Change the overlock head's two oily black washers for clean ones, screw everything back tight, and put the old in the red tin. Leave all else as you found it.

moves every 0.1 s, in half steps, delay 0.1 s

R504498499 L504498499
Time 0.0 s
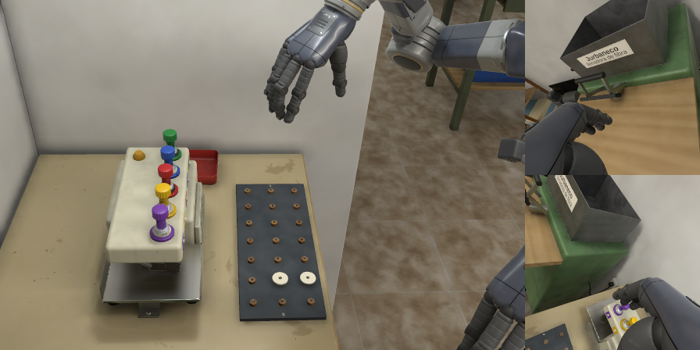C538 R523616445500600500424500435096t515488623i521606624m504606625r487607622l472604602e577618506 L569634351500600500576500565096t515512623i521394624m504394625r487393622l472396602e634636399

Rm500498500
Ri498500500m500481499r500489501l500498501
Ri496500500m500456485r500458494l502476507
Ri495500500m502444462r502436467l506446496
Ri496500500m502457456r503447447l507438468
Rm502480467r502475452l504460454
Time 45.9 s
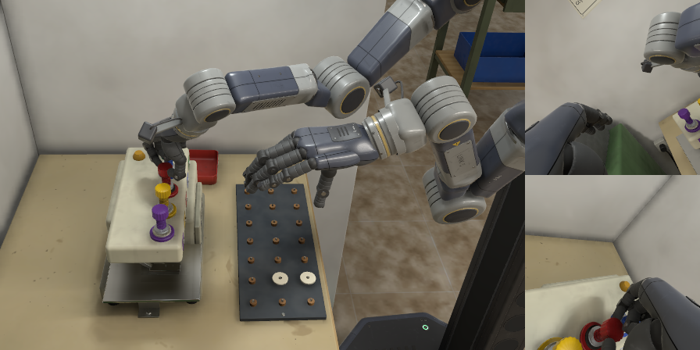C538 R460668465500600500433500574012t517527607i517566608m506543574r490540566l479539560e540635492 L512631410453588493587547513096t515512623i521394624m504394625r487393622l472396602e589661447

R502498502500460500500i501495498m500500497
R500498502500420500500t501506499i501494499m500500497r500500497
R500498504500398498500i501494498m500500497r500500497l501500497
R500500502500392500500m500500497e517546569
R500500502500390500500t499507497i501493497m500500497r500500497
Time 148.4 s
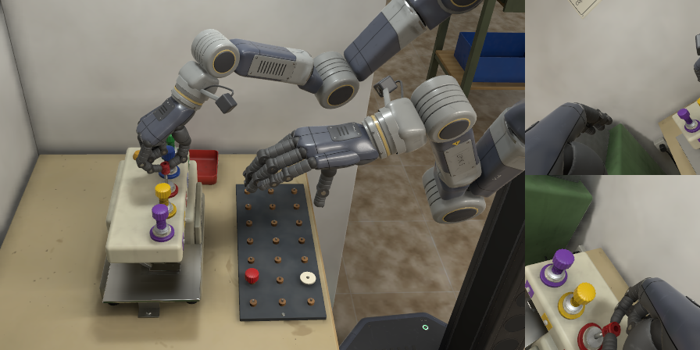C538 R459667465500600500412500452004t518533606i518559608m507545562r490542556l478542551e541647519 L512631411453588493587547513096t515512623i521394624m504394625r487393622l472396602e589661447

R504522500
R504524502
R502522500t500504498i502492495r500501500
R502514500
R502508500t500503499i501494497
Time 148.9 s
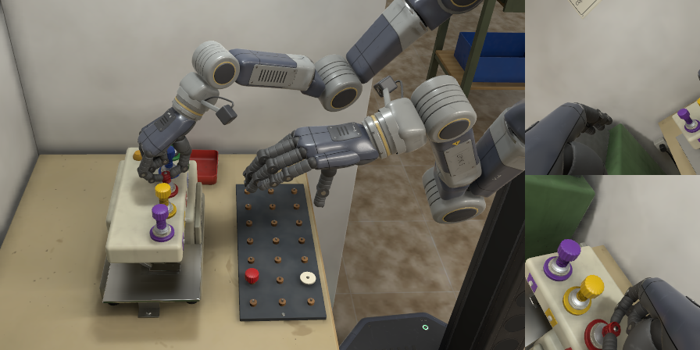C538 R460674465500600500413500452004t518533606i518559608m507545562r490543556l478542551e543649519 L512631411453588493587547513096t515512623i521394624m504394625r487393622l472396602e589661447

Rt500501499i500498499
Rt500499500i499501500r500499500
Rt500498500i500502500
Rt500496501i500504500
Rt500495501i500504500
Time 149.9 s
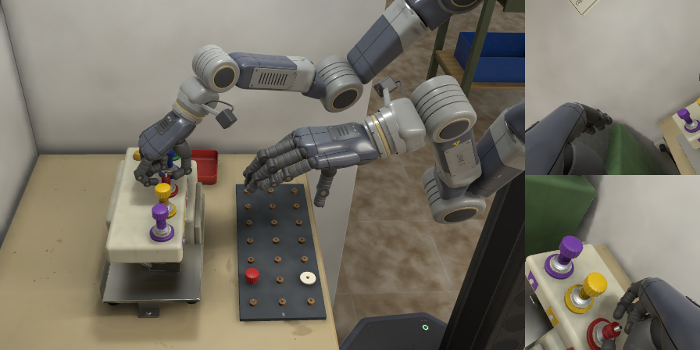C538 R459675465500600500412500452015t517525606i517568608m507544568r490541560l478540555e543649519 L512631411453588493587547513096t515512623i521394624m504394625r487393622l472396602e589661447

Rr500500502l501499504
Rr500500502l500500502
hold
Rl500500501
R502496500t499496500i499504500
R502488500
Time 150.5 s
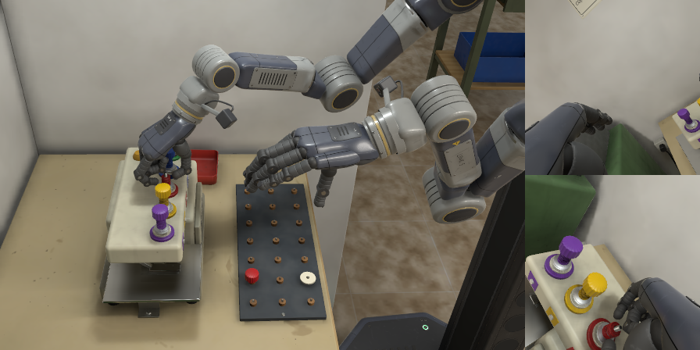C538 R459675465500600500412500452015t517526606i517568607m506544574r490540566l479539559e543649519 L512631411453588493587547513096t515512623i521394624m504394625r487393622l472396602e589661447

R502478500t500497500
R502466500
R504456500
R506454500e484484503
R512460497
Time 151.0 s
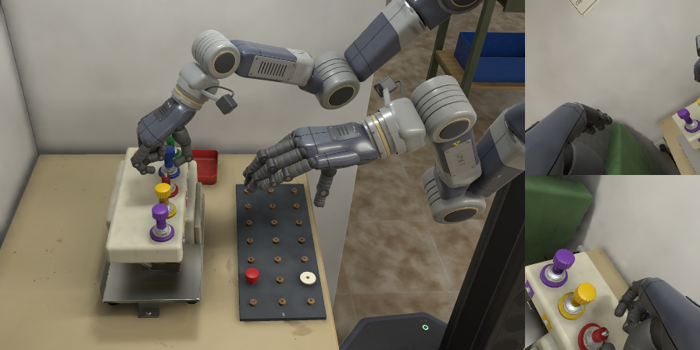C538 R460665465499600500412500452020t517522606i517572607m506544574r490540566l479539560e540646519 L512631411453588493587547513096t515512623i521394624m504394625r487393622l472396602e589661447

R529470490
R547480481
R566488473
R580494468
R588500466
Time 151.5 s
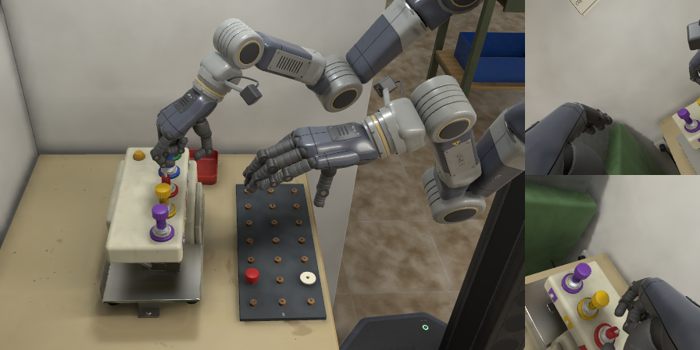C538 R472660460499600500412499452020t517522606i517572607m506544574r490540566l479539560e543648518 L512631411453588493587547513096t515512623i521394624m504394625r487393622l472396602e589661447

R592506465
R588520466
R578538468500500498500
R562560475
R549576480
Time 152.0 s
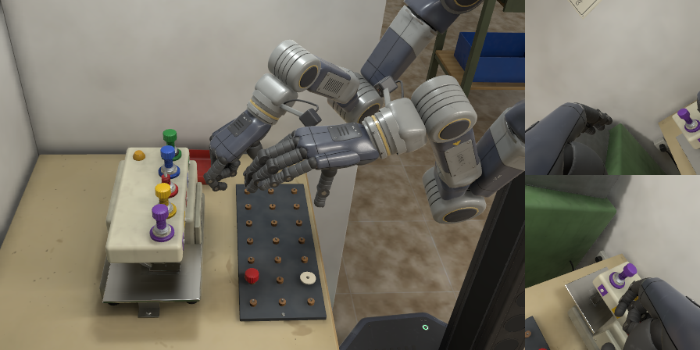C538 R495667451500600500412500452020t517522606i517572607m506544574r490540566l479539560e554657517 L512631411453588493587547513096t515512623i521394624m504394625r487393622l472396602e589661447

R535588487
R524596492
R514598497
R508598499
R504592500
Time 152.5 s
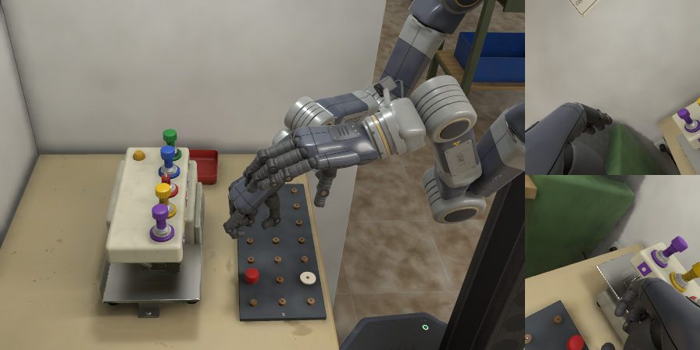C538 R502693448500600500412500452020t517522606i517572607m506544574r490540566l479539560e569665520 L512631411453588493587547513096t515512623i521394624m504394625r487393622l472396602e589661447

R502582500
R502568500
R502554502
R500538502
R502524500
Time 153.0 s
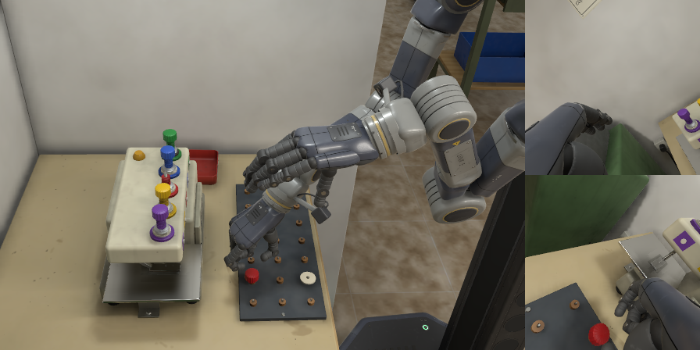C538 R502713448500600500413500452020t517522606i517572607m506544574r490540566l479539560e575666521 L512631411453588493587547513096t515512623i521394624m504394625r487393622l472396602e589661447

R502510500
hold
hold
R500506500
R500514500
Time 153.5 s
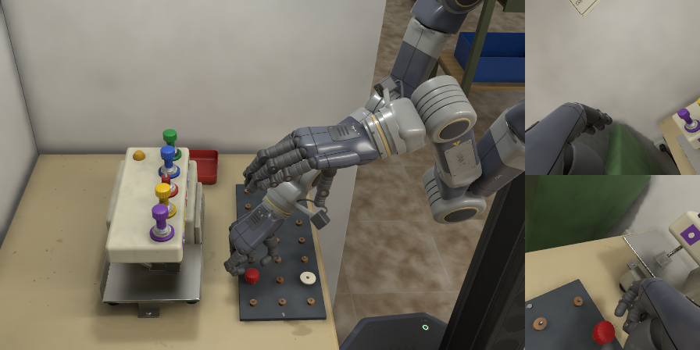C538 R502715448500600500412500452020t517522606i517572607m506544574r490540566l479539560e575667521 L512631411453588493587547513096t515512623i521394624m504394625r487393622l472396602e589661447

R500516500
R500516500
R502512500
R502510502
hold
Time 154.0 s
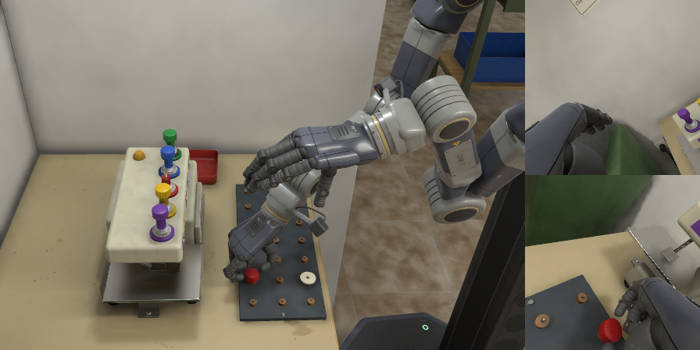C538 R501720448500600500413500452020t517522606i517572607m506544574r490540566l479539560e575666521 L512631411453588493587547513096t515512623i521394624m504394625r487393622l472396602e589661447

hold
R502500500t500504500i500496500
Rt501505500i501495500
hold
Rt500503500i500495500
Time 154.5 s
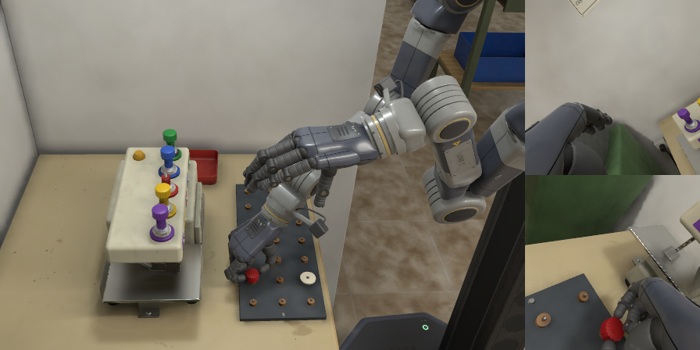C538 R501720448500600500412500452014t517526606i517568607m506544574r490540566l479539560e575666521 L512631411453588493587547513096t515512623i521394624m504394625r487393622l472396602e589661447

Ri500495500
hold
Rt500499499i500499499
Rt500502498i500498498m500500498r500500498l500500498
Rt501505498i501496498m500500497r500500497
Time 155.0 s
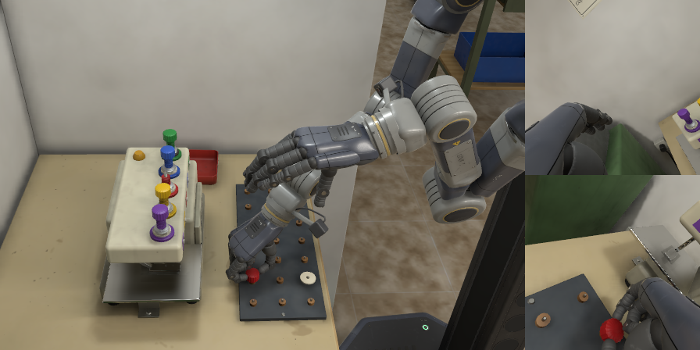C538 R501720448500600500412500452013t517526606i518565607m507544574r490540565l479539559e575666521 L512631411453588493587547513096t515512623i521394624m504394625r487393622l472396602e589661447

Rm500500497l501500497
Rt501505499i501494498m500500497r500500497l501501497
Rt500505499i501493498m500500497r500500497
Rm500500497l500500498
Rt500506498m500500497r500500497l500500498
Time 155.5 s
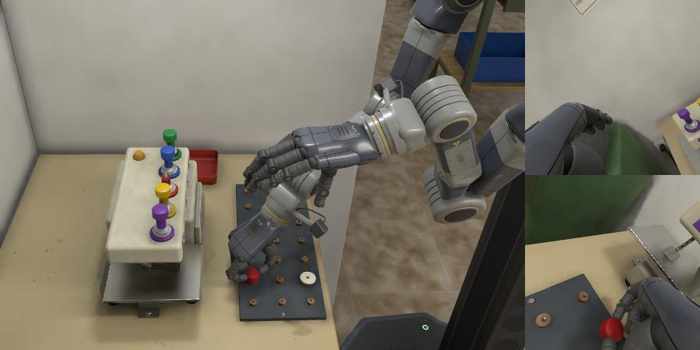C538 R501720448500600500412500452011t518528607i518565608m507544568r490540561l479540555e575666521 L512631411453588493587547513096t515512623i521394624m504394625r487393622l472396602e589661447

hold
Ri501493497m500500497r500501497l500501498
hold
Rm500500497l500501498
R500500502m500501498r499501499
hold
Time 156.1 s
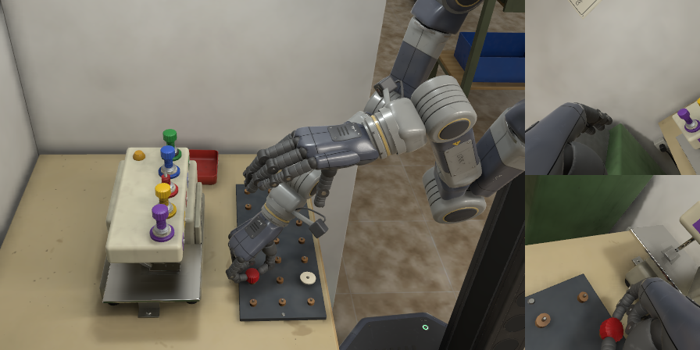C538 R501720448500600500412500452011t518528607i517565608m507544564r491541557l479541552e575666521 L512631411453588493587547513096t515512623i521394624m504394625r487393622l472396602e589661447

hold
Rm500501499r500501499l500501499
hold
R502496500
R502486500
R502474500
R502466500e492498507
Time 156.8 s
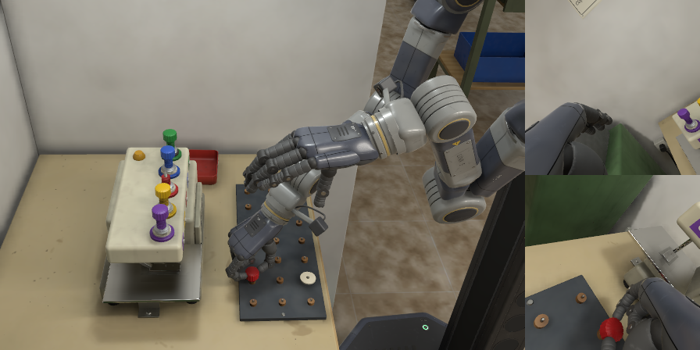C538 R501717448500600500412500452012t518528607i517565608m507546562r490542556l478542551e575666521 L512631411453588493587547513096t515512623i521394624m504394625r487393622l472396602e589661447

R502458500500498500500
R500448502500496500500
R500434500500492500500
R500416500500490500500
R502404500500488500500
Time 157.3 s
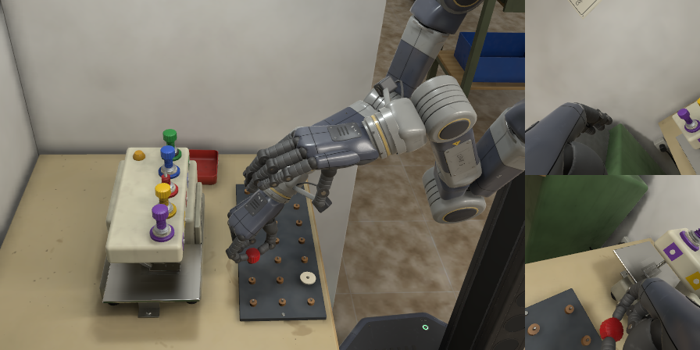C538 R501701448500600500415500447012t518528607i517565608m507546562r490542556l478542551e572666522 L512631411453588493587547513096t515512623i521394624m504394625r487393622l472396602e589661447

R502400500500484500500
R496396502500482500500
R488396505500482500500
R479400510500482498500
R465406517500482498500
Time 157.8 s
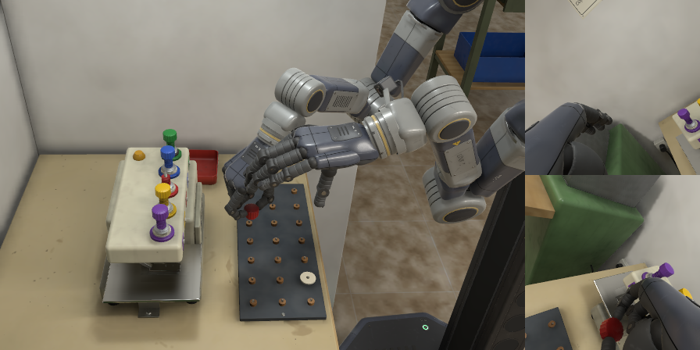C538 R498672449500600500425500434012t518528607i517565608m507546562r490542556l478542551e559660520 L512631411453588493587547513096t515512623i521394624m504394625r487393622l472396602e589661447

R449420522500482500500
R436440527500482500500
R422462534500484500500
R411482538500484500500
R409498539500486500500
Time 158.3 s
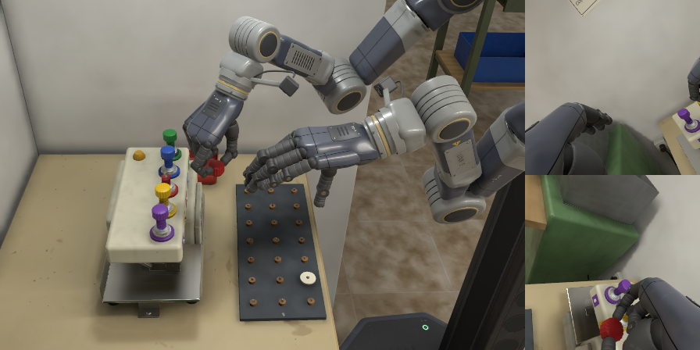C538 R479658457500600500437500422012t518528607i517565608m507546562r490542556l478542551e543648521 L512631411453588493587547513096t515512623i521394624m504394625r487393622l472396602e589661447

R414508536500488500500
R428516531500490502500
R448524524498492502500
R467526516498494502500
R484524507500496502500
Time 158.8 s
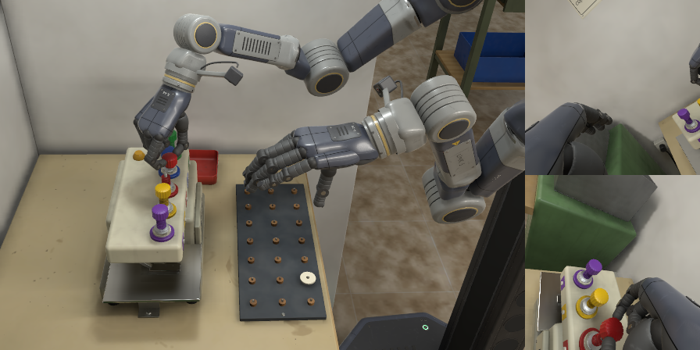C538 R461663464501600499445500417012t518528607i517565608m507546562r490542556l478542551e536641521 L512631411453588493587547513096t515512623i521394624m504394625r487393622l472396602e589661447

R496516502
hold
R502500500
hold
Rt499505498r500501500
hold
